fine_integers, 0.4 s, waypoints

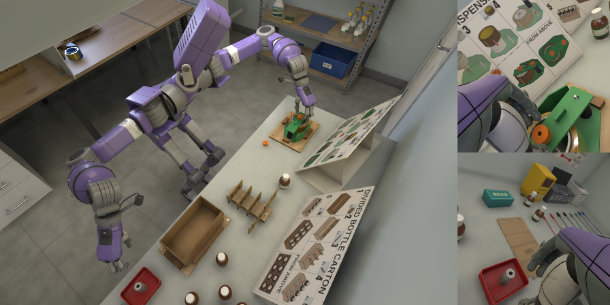R 419 -619 177, 0 0 -100, 57 -82 0, 40, tips 15 20 125, 23 74 125, 6 74 125, -10 40 66. L 549 275 105, -1 0 -100, -93 36 1, 33, tips 15 -23 125, 23 -70 126, 7 -71 125, -10 -40 66. Base. Camera 794 -569 935, -38 46 -81, 80 60 -3
41890,-61938,17680,29929,9434,-60,3970,1495,1951,12461,2345,7419,12499,630,7421,12485,-1011,4042,6609,54853,27473,10522,17718,-25861,-40,3293,1501,-2251,12481,2342,-7010,12554,674,-7078,12548,-981,-4050,6595,0,0,0

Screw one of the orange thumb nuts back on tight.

42000,-61934,17633,29926,9436,-66,3904,1504,1954,12465,2339,7334,12495,626,7340,12475,-1013,4041,6620,55016,27513,10466,26957,-16071,-34,3220,1431,-2323,12389,2342,-7110,12554,672,-7084,12545,-983,-4050,6607,-11,-35,-3
